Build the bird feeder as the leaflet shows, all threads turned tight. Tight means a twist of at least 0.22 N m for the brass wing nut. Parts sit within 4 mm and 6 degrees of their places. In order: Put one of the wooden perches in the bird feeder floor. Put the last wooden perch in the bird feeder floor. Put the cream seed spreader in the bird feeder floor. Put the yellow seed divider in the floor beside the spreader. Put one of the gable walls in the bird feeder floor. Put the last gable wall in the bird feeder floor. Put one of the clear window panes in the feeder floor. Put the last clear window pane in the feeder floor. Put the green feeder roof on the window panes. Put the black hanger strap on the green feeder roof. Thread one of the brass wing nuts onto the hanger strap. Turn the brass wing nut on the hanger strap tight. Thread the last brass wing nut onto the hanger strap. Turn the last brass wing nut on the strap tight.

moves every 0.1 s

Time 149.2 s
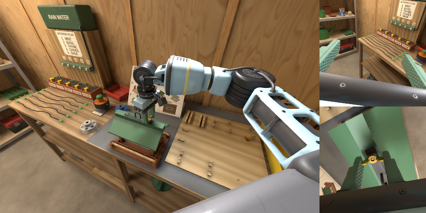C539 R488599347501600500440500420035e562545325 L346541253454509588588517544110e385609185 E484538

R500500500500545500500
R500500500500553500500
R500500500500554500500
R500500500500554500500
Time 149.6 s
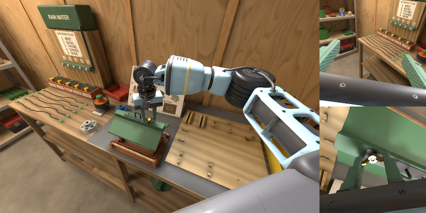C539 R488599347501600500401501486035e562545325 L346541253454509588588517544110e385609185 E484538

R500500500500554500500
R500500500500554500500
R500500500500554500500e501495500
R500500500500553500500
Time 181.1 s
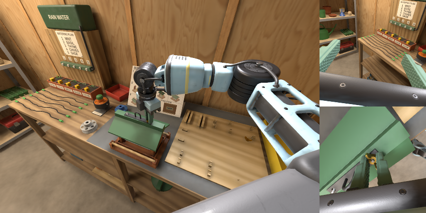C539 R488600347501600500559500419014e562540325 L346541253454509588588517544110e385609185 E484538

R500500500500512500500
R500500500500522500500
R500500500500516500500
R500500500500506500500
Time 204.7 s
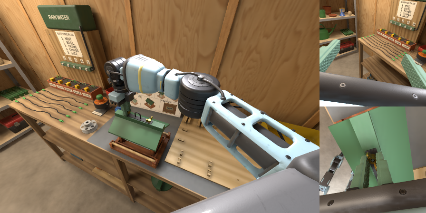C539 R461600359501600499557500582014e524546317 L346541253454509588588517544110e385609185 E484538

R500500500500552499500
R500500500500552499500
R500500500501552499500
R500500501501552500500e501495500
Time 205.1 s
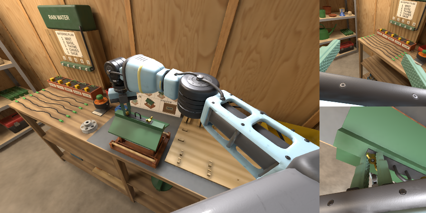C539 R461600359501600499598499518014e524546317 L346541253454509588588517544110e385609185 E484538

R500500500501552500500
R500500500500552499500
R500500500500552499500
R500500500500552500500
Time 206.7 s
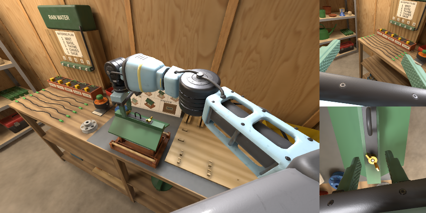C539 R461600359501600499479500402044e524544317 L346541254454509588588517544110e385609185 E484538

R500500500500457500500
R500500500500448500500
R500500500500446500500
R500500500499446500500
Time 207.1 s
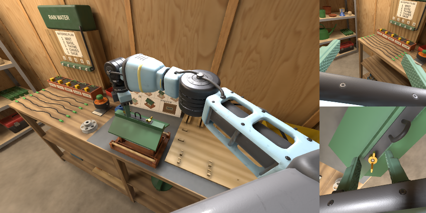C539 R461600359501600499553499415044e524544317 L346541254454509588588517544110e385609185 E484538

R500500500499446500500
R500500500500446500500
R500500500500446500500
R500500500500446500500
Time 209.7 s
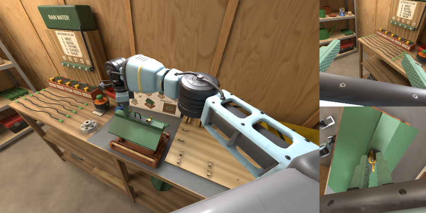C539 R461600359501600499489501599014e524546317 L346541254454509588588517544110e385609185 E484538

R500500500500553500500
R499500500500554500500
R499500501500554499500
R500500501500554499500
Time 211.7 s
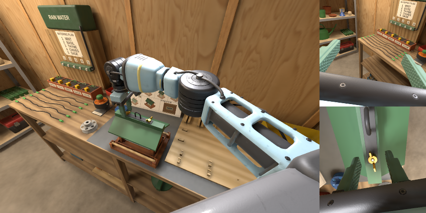C539 R461600359501600499472500404044e524544317 L346541254454509588588517544110e385609185 E484538

R500501500500478500500
R500500500500459500500
R500499500500450500500
R501500500499448500500
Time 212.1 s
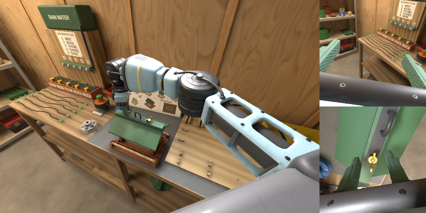C539 R461600359501600500513499401044e524545317 L346541254454509588588517544110e385609185 E484538

R501500500499448500500
R500500500500448500500
R499500500500448501500
R499500500500448501500
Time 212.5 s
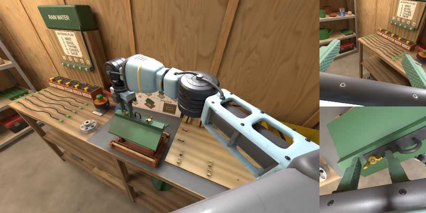C539 R461600359501600499585499447044e524545317 L346541254454509588588517544110e385609185 E484538

R500500500500448500500
R500500500500448500500
R500500500500448500500
R500500500500448500500
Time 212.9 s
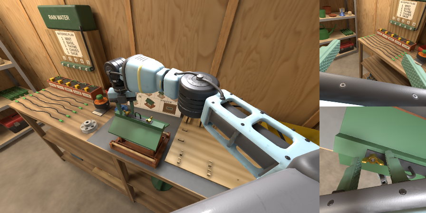C539 R461600359501600500598499522044e524545317 L346541254454509588588517544110e385609185 E484538

R500500500499449500500
R500500500499448500500
R500500500500448501500
R500500500500448501500
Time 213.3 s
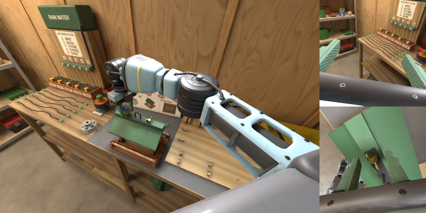C539 R461600359501600499554500584044e524546317 L346541254454509588588517544110e386609185 E484538

R500501501500448500500
R500501500500448500500
R500500500499448500500
R500499500499448500500
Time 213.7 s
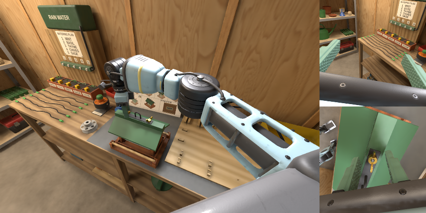C539 R461600359501600500488501599044e524546317 L346541254454509588588517544110e385609185 E484538

R500500500500448500500
R500500500500448500500
R500500500499449500500
R500500500499448500500
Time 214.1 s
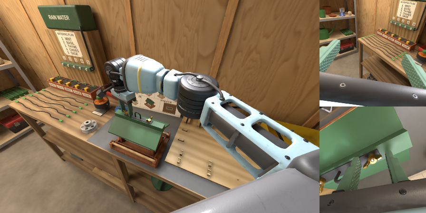C539 R461600359501600499422501562044e523546316 L346541254454509588588517544110e385609185 E484538

R500500500500448501500
R500500500500448501500
R500500500500448500500
R500500500500448500500
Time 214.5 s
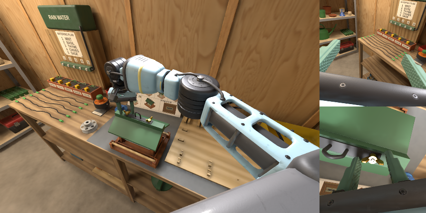C539 R461600359501600500402501480044e524546317 L346541254454509588588517544110e385609185 E484538

R500500500499448500500
R501500500499452500500
R500500500500470500500
hold
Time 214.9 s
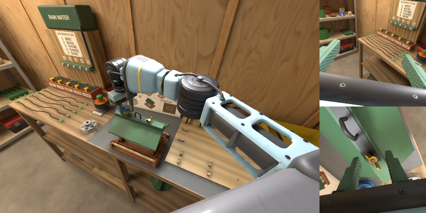C539 R461600359501600499434500425044e524547317 L346541254454509588588517544110e385609185 E484538

R500500500500498500500
R500500500500500500460
R500500500500500500460
R500500500500500500460
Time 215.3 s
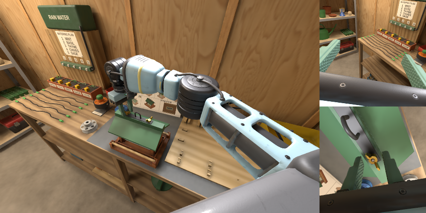C539 R461600359501600499435500424034e524547317 L346541254454509588588517544110e385609185 E484538

R500500500500500500473
hold
hold
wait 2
R500500500500522500500
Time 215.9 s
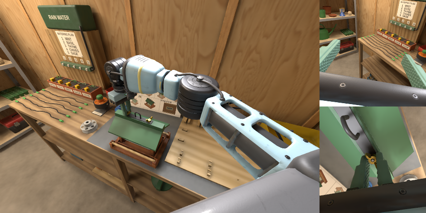C539 R461600359501600499436500424014e524547317 L346541254454509588588517544110e385609185 E484538

R500500500500544500500
R500500500501551499500
R500500500501552499500
R500500500500553500500
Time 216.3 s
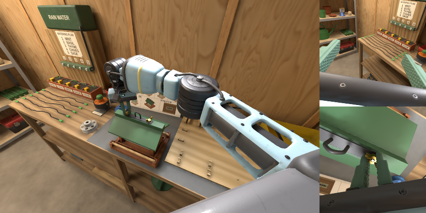C539 R461600359501600499403501474014e524546317 L346541254454509588588517544110e385609185 E484538

R500500500500552500500
R500500500500552500500
R500500500500552500500
R500500500501552500500
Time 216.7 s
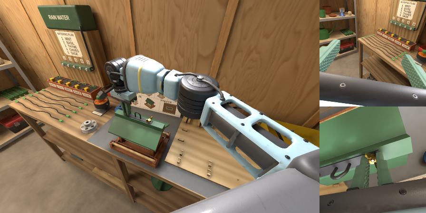C539 R461600359501600499419501558014e524546317 L346541254454509588588517544110e385609185 E484538

R500500500501552499500
R500500500500552500500
R500500500500552500500
R500500500500552500500
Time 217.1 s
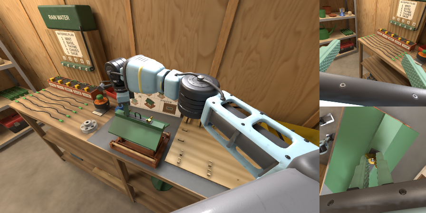C539 R461600359501600499483501599014e524546317 L346541254454509588588517544110e385609185 E484538

R500500500500552500500
R500500500500553499500
R500500500500552499500
R500500500501552500500
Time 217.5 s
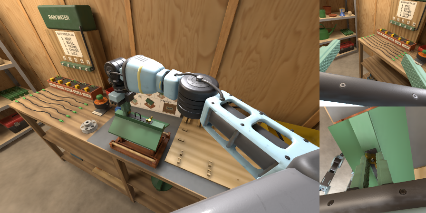C539 R461600359501600499550500587014e524546317 L346541254454509588588517544110e385609185 E484538

R500500500501552500500
R500500500500552499500
R500500500500552499500
R500500500501552499500
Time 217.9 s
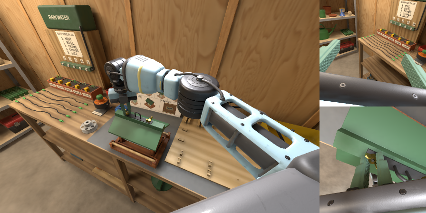C539 R461600359501600499599499517014e524546317 L346541254454509588588517544110e385609185 E484538

R500500500501552500500e500495500
R500500500500552500500
R500500500500552500500
R500500500500552499500
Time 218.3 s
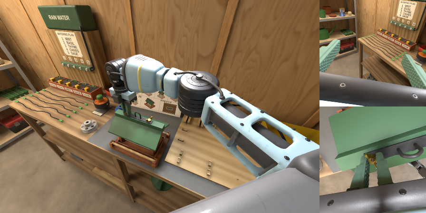C539 R461600360501600499582499442014e524545317 L346542254454509588588517544110e386609185 E484538

R500500500500552499500
R500500500500552500500
R500500500500552500500
R500501500500552500500
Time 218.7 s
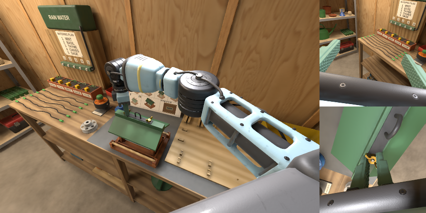C539 R461600360501600499518499402014e524544317 L346542254454509588588517544110e386609185 E484538

R500501500500549499530
R500500500500531499500
R500500500
hold
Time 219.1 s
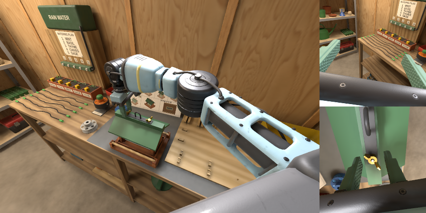C539 R461600360501600499471499404044e523544316 L346542254454509588588517544110e386609185 E484538

R500500500500496500500
R500500500500478500500
R500500500500459501500
R500500500500450501500
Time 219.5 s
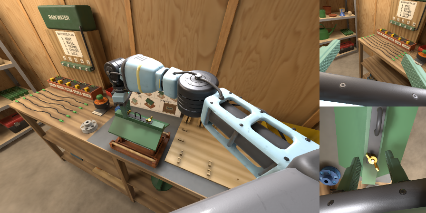C539 R461600360501600499502499400044e524544317 L346542254454509588588517544110e386609185 E484538

R500500500500448500500
R500500500500448500500
R500500500500448500500
R500500500500448500500
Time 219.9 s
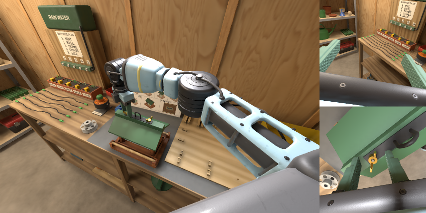C539 R461600360501600499572499430044e524545317 L346542254454509588588517544110e386609185 E484538

R500500500500448500500
R500500500499448500500
R500500500499448500500
R500501500500448501500
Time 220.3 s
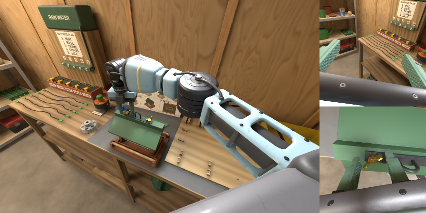C539 R461600360501600499600499502044e523545316 L346542254454509588588517544110e385609185 E484538

R500501500500448501500
R500500500500448500500
R500500500500448500500
R500500500500448500500
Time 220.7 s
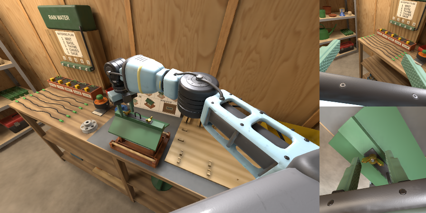C539 R461601360501600500570500572044e524546317 L346542254454509588588517544110e385609185 E484538

R500500500499449500500
R500500500499449500500
R500500500500448501500
R500500500500448501500
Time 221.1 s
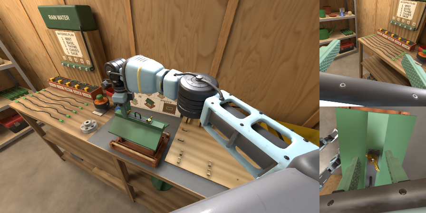C539 R461601360501600499510501600044e524546317 L346542254454509588588517544110e386609185 E484538

R500500501500448500500
R500500500500448500500
R500500500499448500500
R500500500499448500500
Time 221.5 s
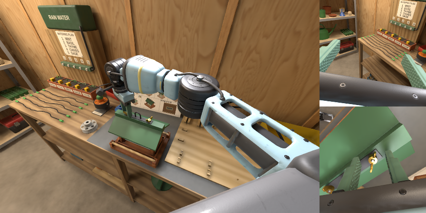C539 R461601360501600499429501571044e524546317 L346542254454509588588517544110e386609185 E484538

R500500500500448500500
R500500500500448500500
R500500500500448500500
R500500500499448500500
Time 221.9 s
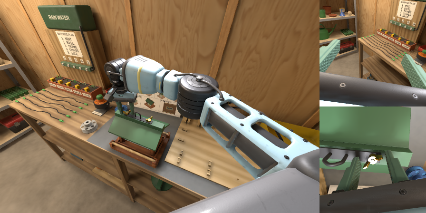C539 R461601360501600500400501500044e524546317 L346542254454509588588517544110e385609185 E484538

R500500500499448500500
R500500500500448501500
R500500500500452501500
R500500500500470500500
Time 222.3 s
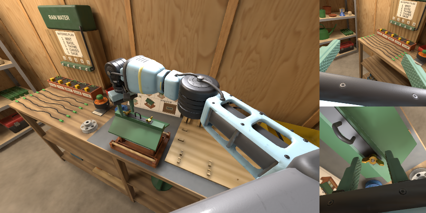C539 R461601360501600499428500431044e524547317 L346542254454509588588517544110e385609185 E484538

hold
hold
R500500500500500500460
R500500500500500500460
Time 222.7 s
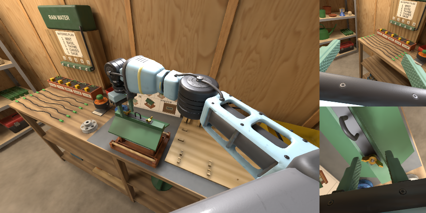C539 R461601360501600499434500424044e524547317 L346542254454509588588517544110e386609185 E484538

R500500500500500500460
hold
hold
hold
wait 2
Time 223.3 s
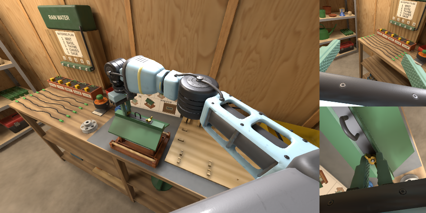C539 R461601360501600499435500424014e524547317 L346542254454509588588517544110e385609185 E484538

R500500500500522500500
R500500500500544500500
R500500500500551500500
R500500500500551500500
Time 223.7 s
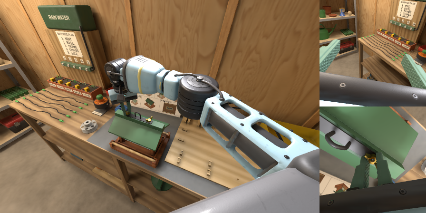C539 R461601360501600499406501466014e524547317 L346542254454509588588517544110e385609185 E484538

R500500500500552499500
R500500500500552499500
R500500500500552500500
R500500500501552500500
